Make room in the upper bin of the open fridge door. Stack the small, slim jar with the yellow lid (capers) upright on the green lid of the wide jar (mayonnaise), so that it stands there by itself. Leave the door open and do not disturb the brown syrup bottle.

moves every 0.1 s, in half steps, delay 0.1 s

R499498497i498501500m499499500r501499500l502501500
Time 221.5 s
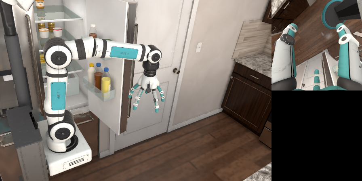C531 R525658497500600500447500585158t500410647i585472647m553573647r447573647l415472647e430588462

Ri495502501m497495501r503495501l505502501
Ri483506505m490486505r510486505l517506505
Ri483505505m490486505r510486505l517505505
Ri483505504m489486504r511486504l517505504
Ri483505502m489485502r511485502l517505502
Ri483506501m489485501r511485501l517506501
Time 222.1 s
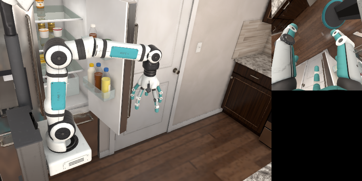C531 R526658497500600500447500585139t500410647i567478652m542558652r458558652l433478652e430588462

Ri483506500m489485500r511485500l517506500
Ri483506499m490485499r510485499l517506499
Ri486504498m492488498r508488498l514504498
Ri490503498m494491498r506491498l510503498
Ri493502497m495494497r505494497l507502497
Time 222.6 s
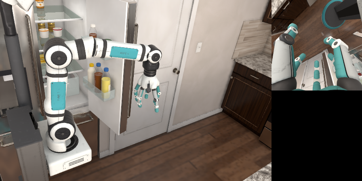C531 R526658497500600500447500585103t500410647i542486652m526536652r474536652l458486652e430588462

Ri494502497m496495497r504495497l506502497
Ri495502497m497496497r503496497l505502497
Ri496501498m498497498r502497498l504501498
hold
R498498496m499499499r501499499
hold
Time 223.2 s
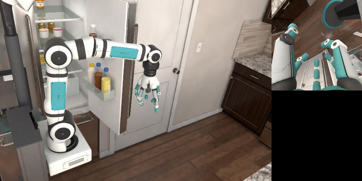C531 R526658497500600500447500585089t500410647i532489647m520527647r480527647l468489647e430588462

hold
hold
R499498497
R499492497e500492500
R499480497e500480500
R499466497e500466500
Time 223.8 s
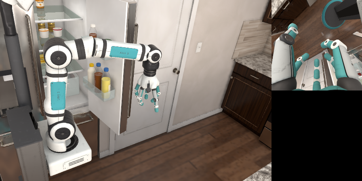C531 R525658497500600500447500585088t500410647i532489647m519526646r481526646l468489647e430588462

R499456497e500460500
R499446497e500458500
R499448497e500458500
R499454497e500458500
R499460497e500458500
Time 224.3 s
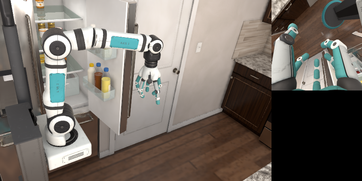C531 R525646497500600500447500585088t500410647i532489647m519526646r481526646l468489647e430577462

R499460497e500458500
R499458497e500458500
R499458497e500458500
R499458497e500458500
R499458497e500458500
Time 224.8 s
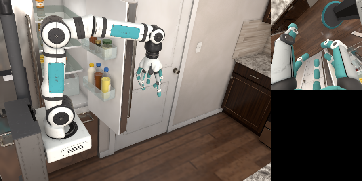C531 R525634497500600500447500585088t500410647i532489647m519526646r481526646l468489647e430566462

R499458497e500458500
R499458497e500458500
R499456497e500458500
R499462497e500458500
R499472497e500460500
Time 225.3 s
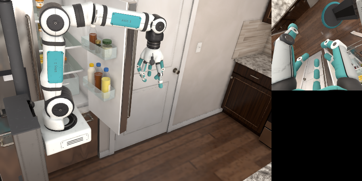C531 R525623497500600500447500585088t500410647i532489647m519526646r481526646l468489647e430555462

R499486497
hold
hold
hold
hold
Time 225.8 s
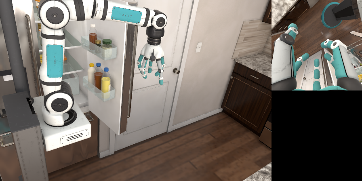C531 R526620497500600500447500585088t500410647i532489647m519526646r481526646l468489647e430550462

R487498513499504497500
R473498533499510494500
R455498557499516490500
R441498574501522488500
R432498584502526487500
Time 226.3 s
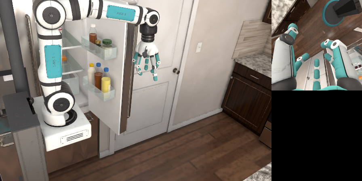C531 R519620506505600499455503589088t500410647i532489647m519526646r481526646l468489647e427550460

R431500589503526485500
R429500588506526487500
R431498586507526490500
R431496586507524490500
R429498588508524491500
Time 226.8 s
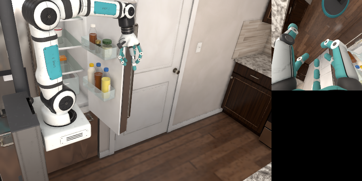C531 R500620530517598499479505598088t500410647i532489647m519526646r481526646l468489647e422550455

R429498588507526493500
R429498588507526493500
R429500588509524494500
R429498588511524495500
R432498587512524493500
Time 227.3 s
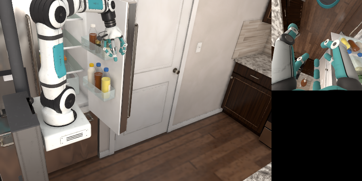C531 R481620555525597500502500600088t500410647i532489647m519526646r481526646l468489647e427550460

R432498587514526493500
R432498587516524494500
R432500587519524493500
R432500587522524493500
R434500588523524494500
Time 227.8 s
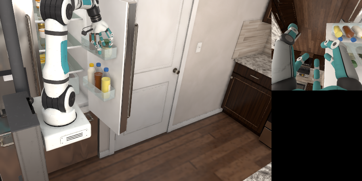C531 R462620580533594506525485596088t500410647i532489647m519526646r481526646l468489647e429551473

R436500589524522497500
R440502590526522498500
R442504591529524500500
R445506593531524501500
R449506594534522503500
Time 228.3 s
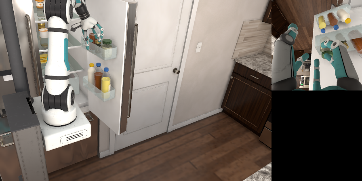C531 R445620606538590519545464582088t500410647i532489647m519526646r481526646l468489647e426555490

R455506593534522506500
R463506581532520507500
R474506564526516508500
R486504539518508505500
R496500517
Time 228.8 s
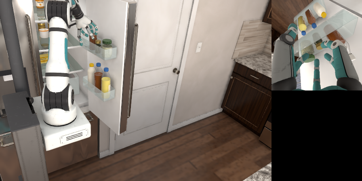C531 R435623628539585535561448560088t500410647i532489647m519526646r481526646l468489647e422561504

R501498503504500501500
hold
R501498496
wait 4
R502496494
hold
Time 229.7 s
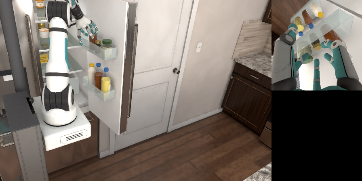C531 R434623630538585537561447559088t500410647i532489647m519526646r481526646l468489647e422562505

hold
hold
R509508504
R522518510
R535528519499500502500
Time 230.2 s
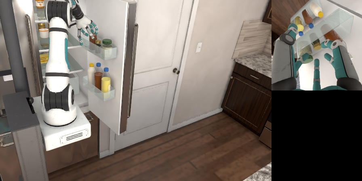C531 R435623630538584537561447558088t500410647i532489647m519526646r481526646l468489647e422562505

R542534523
R538536523
R528536516
R516532508
R509524504
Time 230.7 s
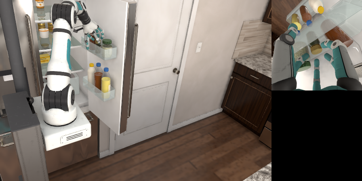C531 R444631636538585536562448559088t500410647i532489647m519526646r481526646l468489647e425566512

R506516499
R502508497
hold
hold
Ri492503500m496495500r504495500l508503500
hold
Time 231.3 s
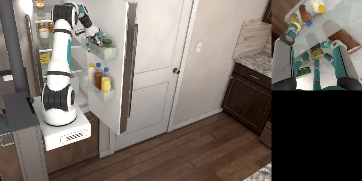C531 R446637637538585537561447559088t500410647i532489647m519526646r481526646l468489647e426567513

Ri491503499m497496500r503496500l509503499
Ri495502499l505502499
hold
Ri495502499l504502499
Ri493502499l506502499
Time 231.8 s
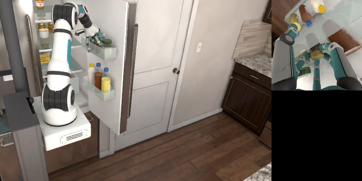C531 R446637637538585537561447559080t500410647i524492647m516522647r484522647l477493647e426567513

Ri491503498l508502499
Ri490503497m500499500l509502498
Ri490503495m499498500r500499500l510502496
Rm499497500r501498500l510502495
hold
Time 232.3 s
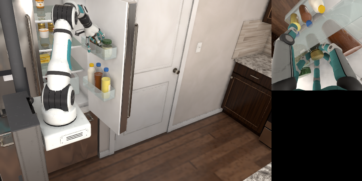C531 R446637637538585537561447559081t500410647i522493648m516522647r484522647l478493648e426567513

hold
R501488496
R501474496
R501452496500502500500
R500432493
R503416492500502500500i499499499m499501499r501500499l501500498
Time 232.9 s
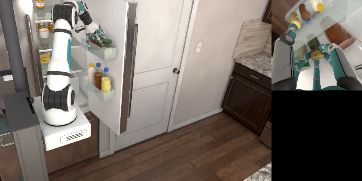C531 R446630637538585536562447558079t500410647i522494647m516521647r484521647l478493648e426567513

R504410491500504500500i499499498m499501498
R506408492i499498498m499502498r501500498l501500498
R507412490i497500497m499501498l503501497
R516432484501502498500i496501498m500501500l504501497
R527454475i495503498m500499501r500500501l505502498
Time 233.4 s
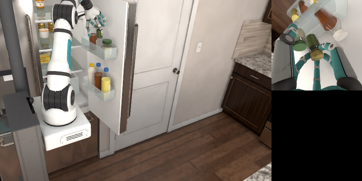C531 R448607636539585535563448557080t500410647i523491646m515522645r485522645l477492646e426566512

R539478463500502500500
R549496456
R549504456
R542504463
R526502476
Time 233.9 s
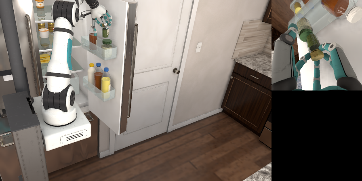C531 R459605627539585535564447556080t500410647i522493646m515522646r485522647l478493646e429561504

R512500486
hold
hold
hold
hold
R499502494497500501500
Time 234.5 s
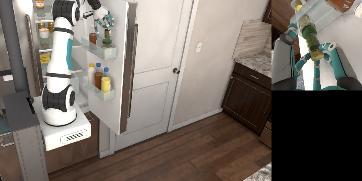C531 R462605625539585535564447556080t500410647i522493646m515522646r485522647l478493646e430559501

R499510494495500504500
R499514494
R499512494498500503500
R499508494
R499506494500500500500
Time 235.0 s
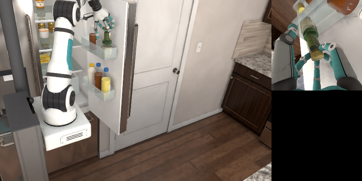C531 R462609625537587532565451558080t500410647i522493646m515522646r485522647l478493646e431560502

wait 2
Ri498499501m501499500r500499500l502499501
Ri497498501m501498500r500498499l503498501
Ri509496501m505505501r495505500l491496501
Ri507497499m505508500r495506499l493497499
Ri507498499m503506500r495507500l493498499
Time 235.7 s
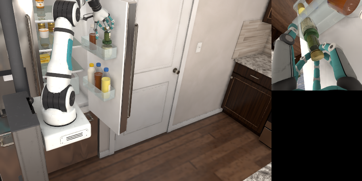C531 R462609624537587532565451558081t500410647i524493647m517522647r483523647l476493647e431560502

R499498497i507498499r498504500l493498499
Ri507498500r500501501l493498500
Ri505498500l495498500
hold
hold
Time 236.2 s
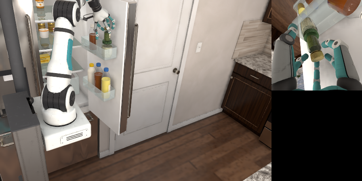C531 R462609625537587532565451558091t500410647i534489646m520528647r479529647l465489646e431560502

hold
hold
R499488494
R496478492
R487470484
R473466472
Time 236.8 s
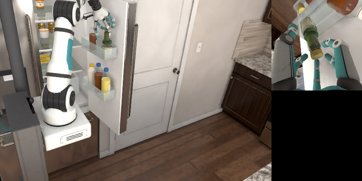C531 R461607624537587532565451558090t500410647i535489646m520528647r480528647l465489646e430560502

R450468452
R432474436
R424478427
R424480430
R438486442
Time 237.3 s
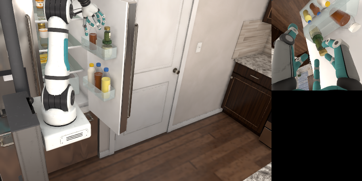C531 R446600610538587533565450558090t500410647i535489646m520528647r480528647l465489646e427554489

R456490458
R478494478
R494498491
hold
hold
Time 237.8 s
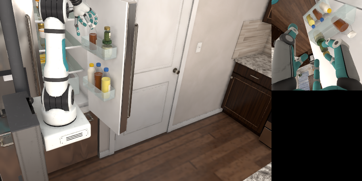C531 R437598603538587533565450558090t500410647i535489646m520528647r480528647l465489646e425552481

hold
hold
hold
hold
hold
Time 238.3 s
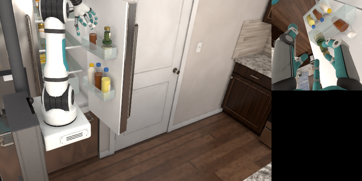C531 R437598603537587532565451558090t500410647i535489646m520528647r480528647l465489646e425552481

hold
hold
hold
hold
hold
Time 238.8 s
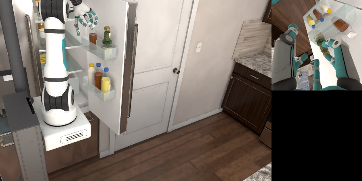C531 R437598603537587532565451558090t500410647i535489646m520528647r480528647l465489646e425552481

done
